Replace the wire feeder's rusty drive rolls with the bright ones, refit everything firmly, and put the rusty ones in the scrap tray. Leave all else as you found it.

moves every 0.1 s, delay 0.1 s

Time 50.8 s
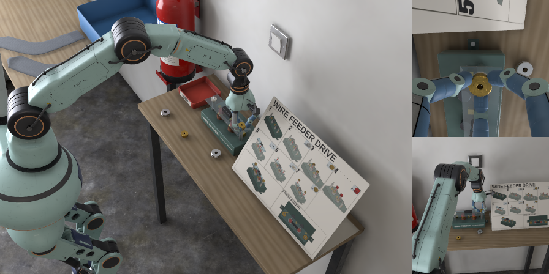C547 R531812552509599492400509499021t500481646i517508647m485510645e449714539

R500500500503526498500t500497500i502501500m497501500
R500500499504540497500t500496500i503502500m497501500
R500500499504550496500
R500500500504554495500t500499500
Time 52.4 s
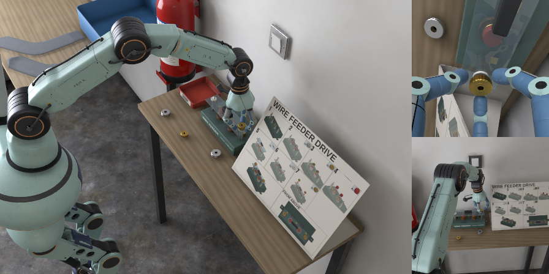C547 R531812552509599492599492511033t500476646i521512646m479512646e449714538

R500500500505556495500
R500500500505554495500
R500500500505554495500
R500500500505555495500
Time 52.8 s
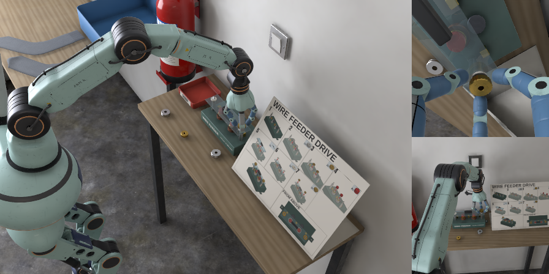C547 R531812552509599492574488434033t500476646i521512646m479512646e449714538

R500500500505552495500
R500500500504544496500
R500499500503533497500
R500500500502518498500
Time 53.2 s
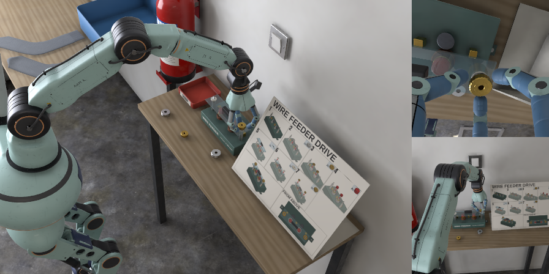C547 R531812552509599492517490402033t500476646i521512646m479512646e449714538

hold
hold
hold
Rt500504500i496498500m504498500
R500500500499498500500
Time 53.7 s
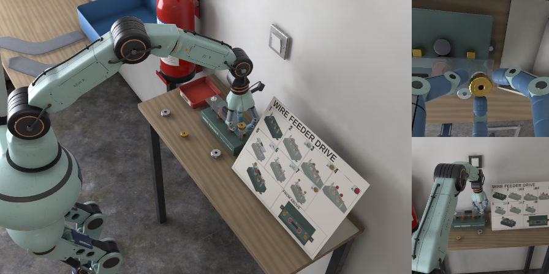C547 R531812552509599492512491401032t500476646i521512646m479512646e448714538

R500500500499496501500t500504500i496498500m504498500
R500500500500494501500t500504500i496498500m504498500
R500500500499489501500t500504500i496498500m504498500
R500500500498481501500t500501500i499499500m501499500
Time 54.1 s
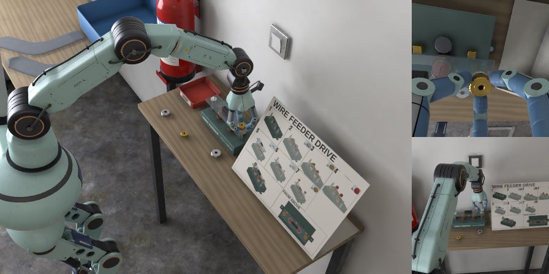C547 R531812552509599492522490403024t500480647i517510647m483510647e449714538

R500500500497469503500t500505497i493495496m507496496
R500500500496458504500t500510495i487492492m514493492
R500500500496451504500t500513494i484490491m517491491
R500499500495446505500m516492491
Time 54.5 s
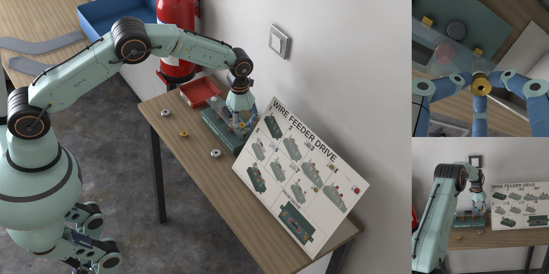C547 R531812552509599492573488432021t500482646i516510646m484509646e448714538

R500499500495444505500t500511495i486490492
R500500500495444505500
R500499500495443505500
R500499500494444505500
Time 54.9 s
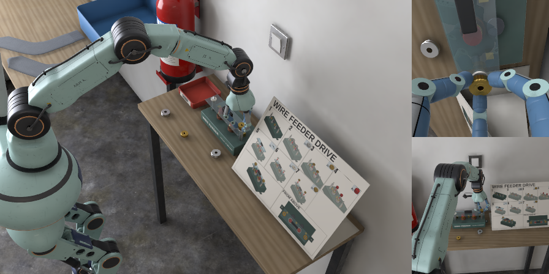C547 R531812552509599492599492510021t500482646i515509646m484509646e449714538

R500499500494444505500
R500499500495444505500
R500499500495444505500
R500499500494444504500t500512494i488491493m517493491
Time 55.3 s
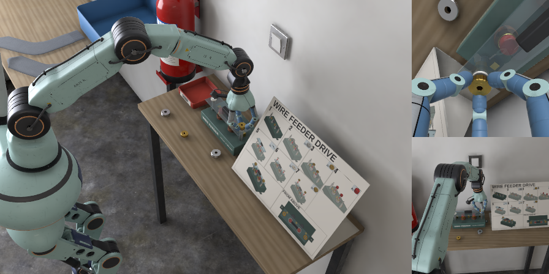C547 R531812552509599492558501582021t500481646i515509645m484508646e449714538

R500499500494444504500
R500499500494443505500
R500500500494444505500
R500500500495443505500
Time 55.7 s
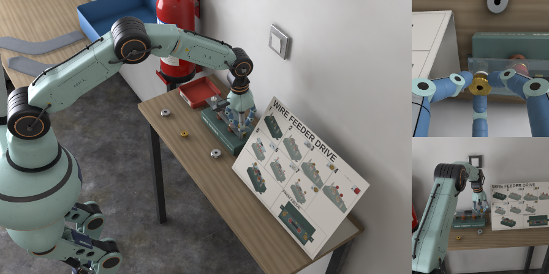C547 R531812552509599492477510597020t500481646i516508645m484509646e449714538

R500499500495444505500
R500499500494445505500
R500500500494444504500
R500500500495446504500
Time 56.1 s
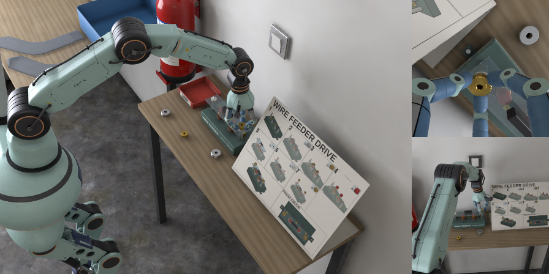C547 R531812552509599492412512546020t500481646i517508645m485509645e449714538

R500499500496454504500t500513494i486493494m514492493
R500499500497465503500
R500500500498481501500
R500500500499494500500
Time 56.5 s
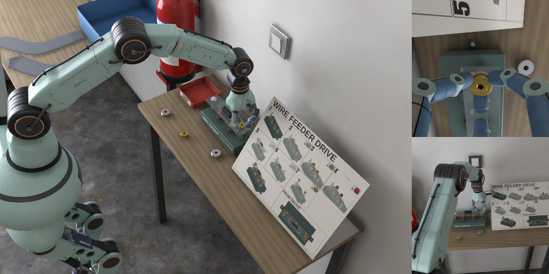C547 R531812552509599492400509496021t500482646i517509646m485509645e449714538

hold
hold
R500500500500502500500t500506497i492496497m507496497
R500500500500506499500t500499500i499500500m501500500
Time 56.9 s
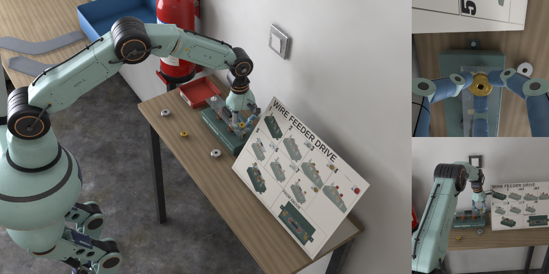C547 R531812553509599492400508496021t500481646i517509646m485509645e449714538

R500500500501515498500t500498500i502501500m498501500
R500500500503526498500t500496500i503502500m496502500
R500500499504540497500
R500500499504550495500
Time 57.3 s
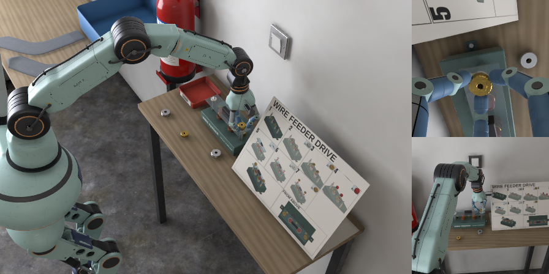C547 R531812552509599492407511534028t500477646i520510646m482511646e449714538

R500500500505553495500t500499500i501501500
R500500501505555495500t500499500i501502500m498501501
R500500500505556495500
R500500500505554495500
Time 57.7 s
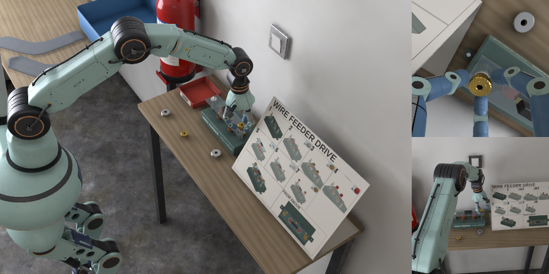C547 R531812552509599491462511592031t500476646i521512647m480512646e448714538

R500500500505555495500m499500500
R500500500505554496500m499500500
R500500500505554496500
R500500500505555495500
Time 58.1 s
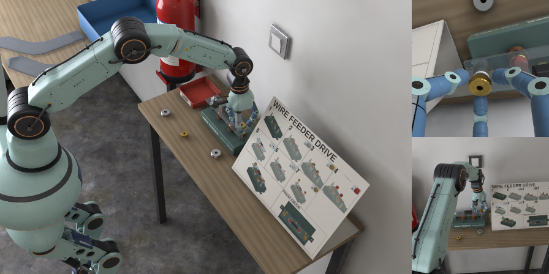C547 R531812552509599491542504591032t500476646i521512647m479512646e449714539

R500500500505555495500
R500500500505554495500
R500500500505555495500
R500500500505555495500
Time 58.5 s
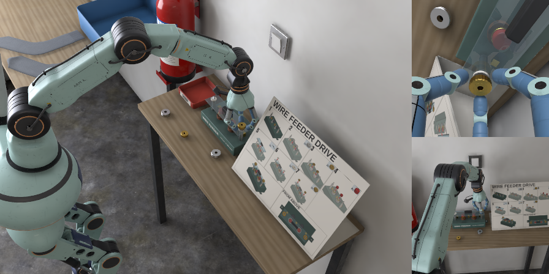C547 R531812552509599491595495531033t500476646i521512647m479512646e449714539

R500500500505555495500
R500500500505554495500
R500500500505555495500
R500500500505555495500
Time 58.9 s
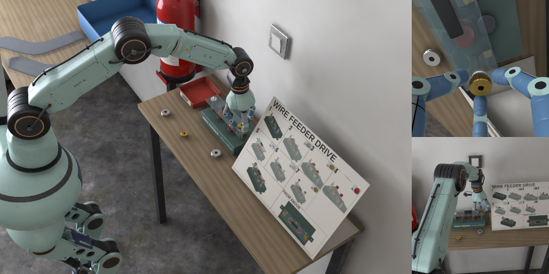C547 R531812552508599491586488451033t500476646i521512647m479512646e449714539

R500500500505554495500
R500500500505552495500
R500500500504544495500
R500500500503533497500
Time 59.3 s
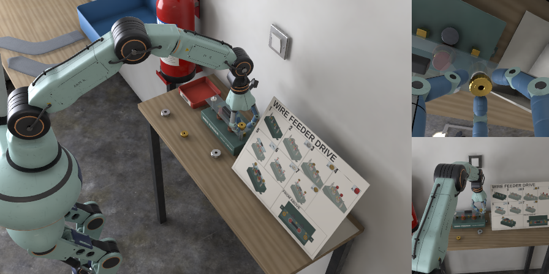C547 R531812552509599492522490403033t500476646i521512647m479512646e449714538

R500500500502518498500
R500500500
hold
hold
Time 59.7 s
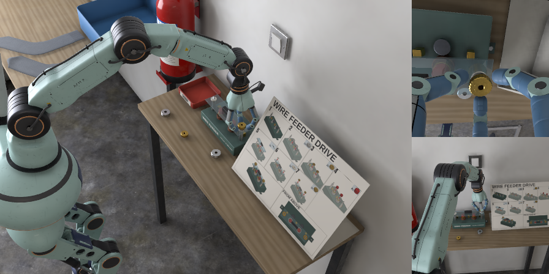C547 R531812552509599492512491401033t500476646i521512647m479512646e448714538

R500500500500499501500t500505500i496498500m504498500
R500500500500498501500
R500500500499496500500i496498500m504498500
R500500500499494500500t500505500i496497500m504498500
R500500500499489501500t500499500i499500500m504497500
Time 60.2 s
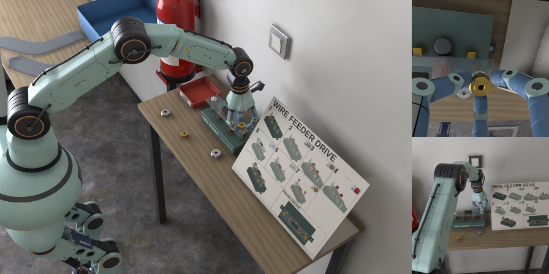C547 R531812552509599491516490402025t500480647i518511647m482510647e448714539

R500500500498481502500t500502499i497498498m503498498
R500500500497469503500t500507497i491494495m509495495
R500500500497458504500t500510496i488492494m512495494
R500500500496451504500t500510496i488491494m512495494
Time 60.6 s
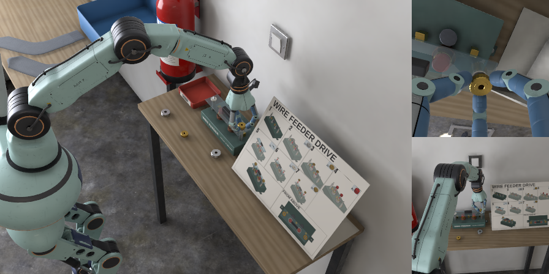C547 R531812552509599492551488415022t500481646i517511646m483509646e449714538

R500500500495447504500t500510495i487490493m514494493
R500500500494444505500t500512494i486489492m516493492
R500500500494444505500
R500499500495443505500m516493491
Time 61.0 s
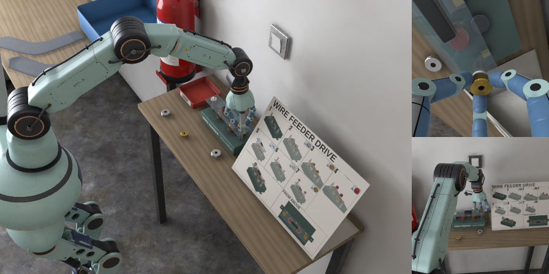C547 R531812552509599491597489478021t500482646i516510646m484509646e448714538

R500499500495444505500i486489492m517492491
R500500500494443505500
R500500501494443505500
R500499500494444505500
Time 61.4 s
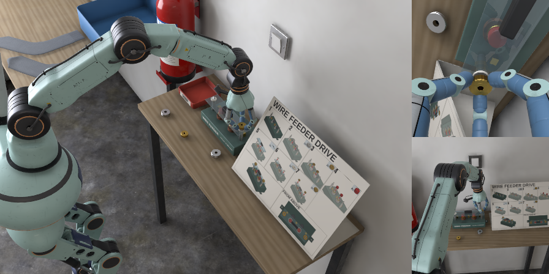C547 R531812552509599492574498567021t500482646i515509645m483509646e448714538

R500499500494443505500i487491493m517493491
R500500500494445505500
R500500500495445505500
R500500500495444505500
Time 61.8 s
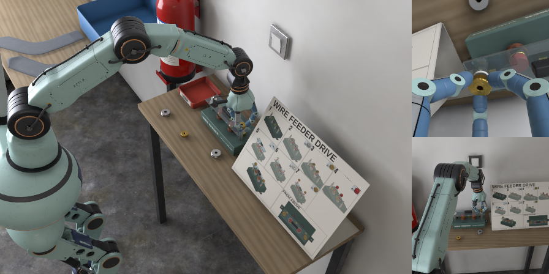C547 R531812552509599492509507599021t500481646i516509645m484509646e449714538

R500500500494444505500
R500500500494444505500
R500500500495444505500
R500499500495443504500
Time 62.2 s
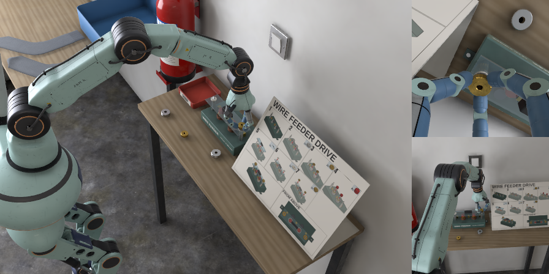C547 R531812552508599492432512572020t500481646i516508645m485509645e449714538

R500499500495444504500t500513494i486493494m515492493
R500500500495454504500
R500500500496467503500
R500500500498481501500
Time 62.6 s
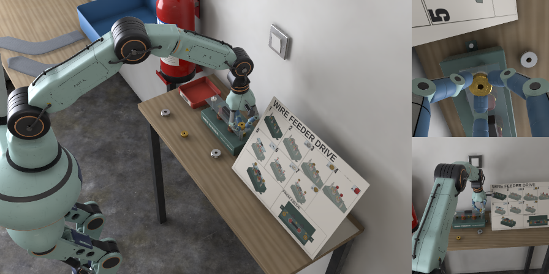C547 R531812552508599491400508501021t500481646i517508646m485509645e449714539

Rt500509496i490495496m509494496
Ri489495495
hold
Rt500507497i492496497m507495497
R500500500500502500500t500502499i497499499m502498499
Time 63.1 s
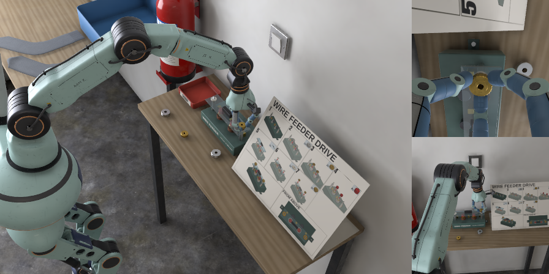C547 R531811552509599492400508495021t500481646i517509646m485509646e449714538

R500500500501506499500t500499500i501501500m499501500
R500500500501515498500t500497500i503502500m497502500
R500500500502526498500t500496500i503502500m497502500
R500500500504539497500
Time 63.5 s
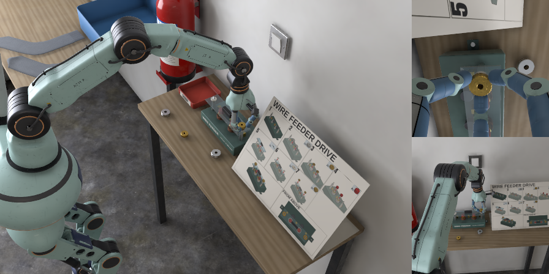C547 R531811552509599491401510511026t500479647i519510647m483511646e449714538

R500500499505549495500i502501500m498501500
R500500500505554495500i501501500m498501501
R500500500505555495500
R500500500505554496500t500499500i500501500m498500501
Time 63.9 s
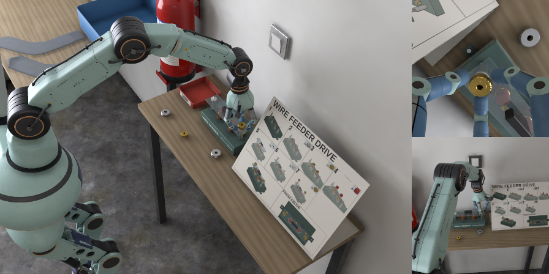C547 R531811552509599492435512575031t500476647i521511647m481512646e448713538

R500500500505555496500
R500500500505555495500m499500500
R500500500505555495500
R500500500505554495500
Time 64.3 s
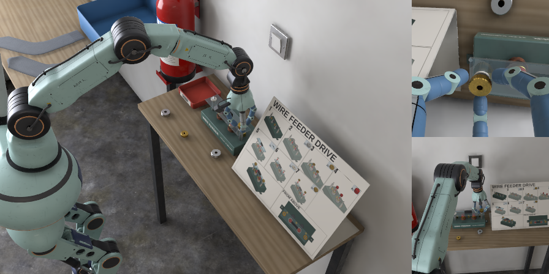C547 R531811552509599492512507599033t500475647i521512647m479512647e448713538

R500501500505555495500
R500500500505554495500
R500500500505555495500
R500500500505555495500
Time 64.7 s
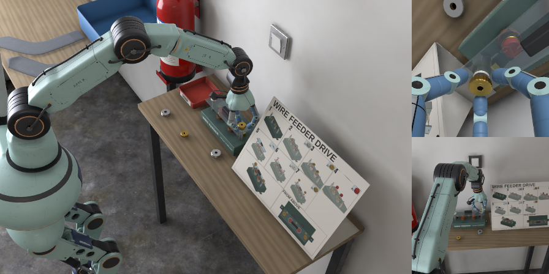C547 R531811552509599491587496550033t500475647i521512647m479512647e448714538

R500500500506555495500
R500500500506554495500
R500500500505554496500
R500500500505554496500
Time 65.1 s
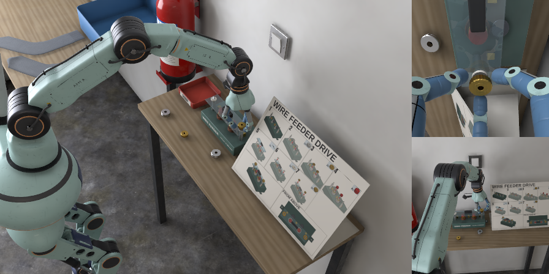C547 R531812552509599492597489480033t500475647i521512647m479512647e449714538

R500500500505555495500
R500500500505555495500
R500500500505553495500
R500500500504544496500
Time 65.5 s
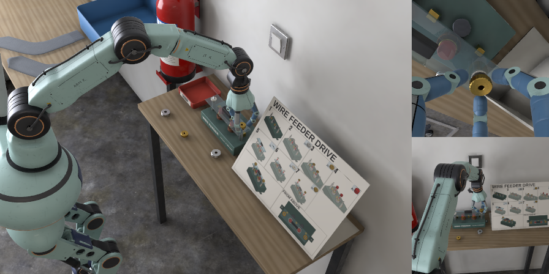C547 R531812552509599492551488415033t500475647i521512647m479512647e449714538

R500500500503534497500
R500500500502518498500
hold
R500500500500501500500
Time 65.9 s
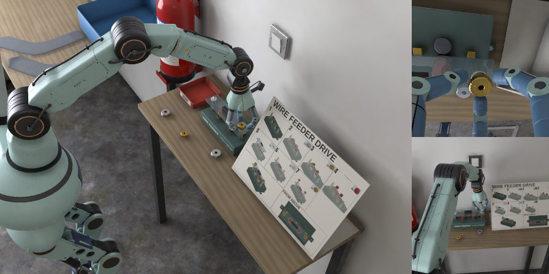C547 R531812552509599492512491401033t500475647i521512647m479512647e448714538

hold
hold
R500500500500499500500t500505500i495498500m505497500
R500499500500498500500
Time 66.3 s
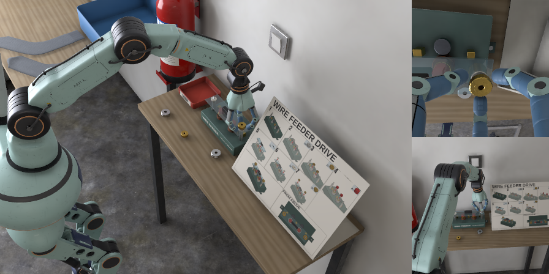C547 R531812552509599492512491401033t500475647i521512647m479512647e449714538

R500499500499496500500t500505500i495497500m505497500
R500500500499494500500t500505500i495497500m505497500
R500500500499488501500t500502499i496498498m504498498
R500500500498481502500t500507497i490494495m510495495
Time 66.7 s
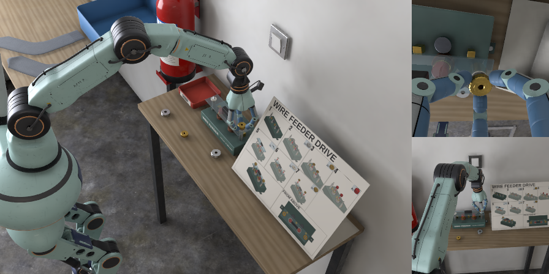C547 R531811552509599492519490402023t500481647i517510648m483509648e448713538

R500501500497470503500t500512494i485490491m516492491
R500500500496459504500t500513493i484489490m517491490
R500500500496451504500t500512494
R500500500495446505500i484490491
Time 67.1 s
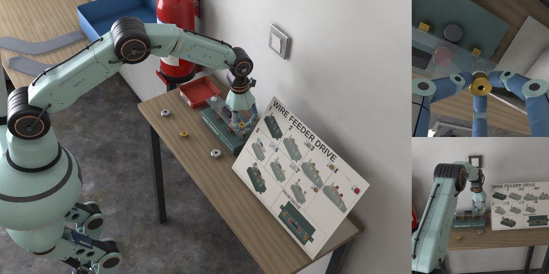C547 R531812552509599491565488425021t500482646i516510646m484509647e448714538

R500499500495444505500
R500499500495443505500
R500499500495443505500
R500499500494443505500
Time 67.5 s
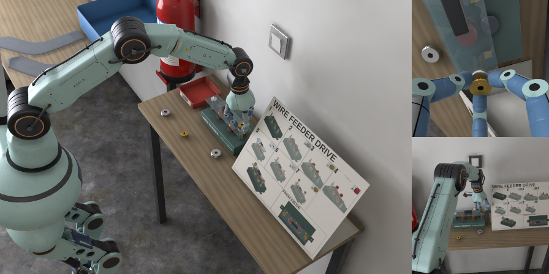C547 R531812552509599492600491499021t500482646i515510646m484509647e448714538

R500499500494443505500
R500499500494443505500i486490492m518492490
R500499500494443505500
R500499500494444505500
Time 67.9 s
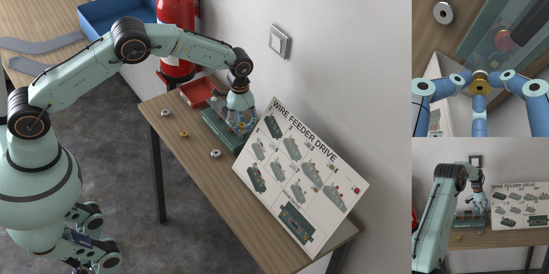C547 R532812552509599492566500575021t500481646i515509645m484508647e449714538

R500500500495444505500
R500500500495443505500i487491493
R500499500494443505500
R500499500494444504500
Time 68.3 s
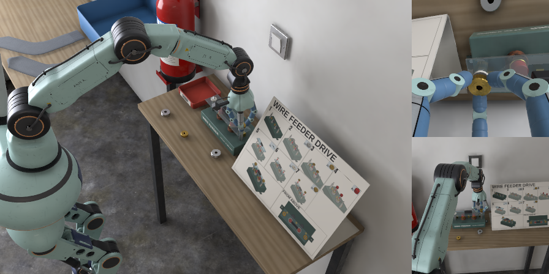C547 R531811552509599492487509599021t500481646i515508645m484508646e449714538

R500500500495444504500
R500500500495443505500
R500500500494443505500t500513494i485493493m516492491
R500499500494446504500
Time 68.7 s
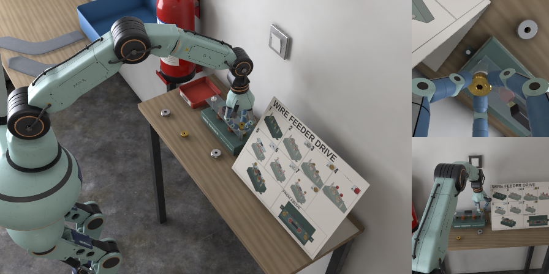C547 R531811552508599492417511555020t500481646i516508646m485509646e449714538

R500499500496455503500
R500500500497465503500m515491492
R500500500498481502500
R500500500499494500500
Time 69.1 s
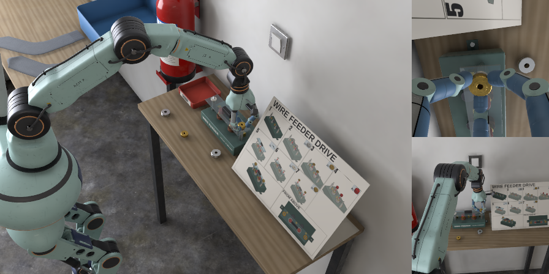C547 R531811552509599492400508497021t500481646i517508646m485509646e449714538

hold
hold
R500500500500502500500t500510496i488494495m511493495
R500500500501506499500t500503499i496498499m504498499
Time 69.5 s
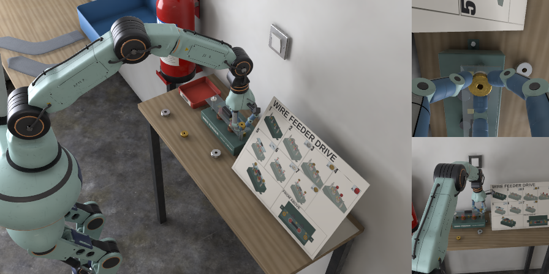C547 R531811552509599492400508495021t500481646i516508646m485509646e448714538

R500500500502515498500t500499500i501501500m499500500
R500500500502526498500t500497500i502502500m497501500
R501500500503539497500t500496500i503503500m496501500
R501500500504549496500
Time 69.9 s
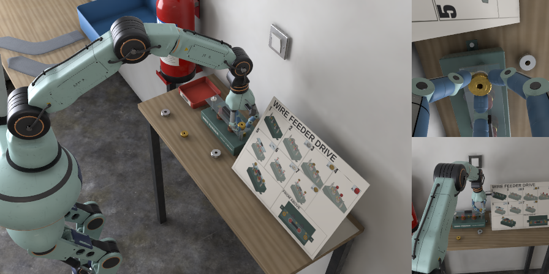C547 R531811553509599492404511525026t500478647i519509647m483510646e448714538

R500500500505554495500t500499500
R499500500505555495500m498501500
R500500500505556495500t500499500i501501500
R500500500505555495500t500499500
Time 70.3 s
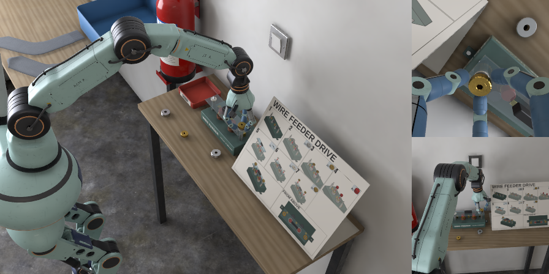C547 R531811552509599492452512587030t500476647i521511647m481511646e448714538

R500500500505555495500m499501501
R500500500505554495500
R500500500505554495500
R500500500505555495500
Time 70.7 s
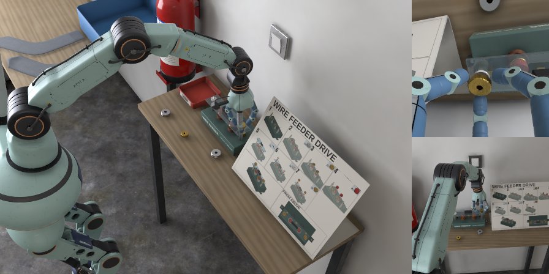C547 R531811552509599491532505595033t500475647i521512647m479512647e448714539

R500500500506555495500
R500500500506555495500
R500500500505554496500
R500500500505554496500
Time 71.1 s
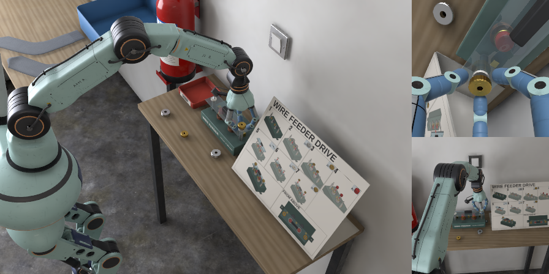C547 R531811552509599492592495540033t500475647i521512647m479512647e448714538

R500500500505554495500
R500500500505555495500
R500500500505555495500
R500500500505554495500
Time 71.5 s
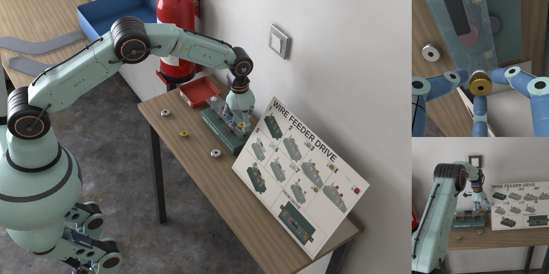C547 R531811552509599492591489460033t500475647i521512647m479512647e449714538

R500500500505554495500
R500500500505553495500
R500500500504545496500
R500500500503533497500
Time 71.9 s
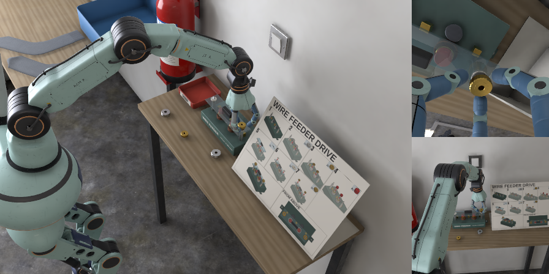C547 R531811552509599492534489407033t500475647i521512647m479512647e448714538

R500500500502518498500
hold
R500500500500501500500
hold
